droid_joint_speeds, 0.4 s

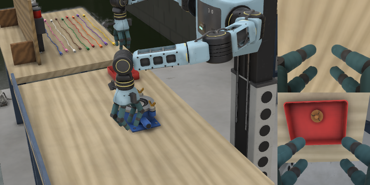R joints 91 99 -92 118 -90 89 -69, 355 -438 158, 0 0 -100, -3 -100 0, 49, tips 19 -33 131, 19 32 131, -19 33 131, -19 -33 131. L joints 94 41 -99 63 -84 85 -141, 591 306 150, 0 0 -100, -95 -30 0, 20, tips 19 18 131, 19 -18 131, -19 -18 131, -19 17 131. Torso joints 735. Base. Camera 1001 1622 907, -30 -86 -42, -93 35 -6

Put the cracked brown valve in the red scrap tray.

done
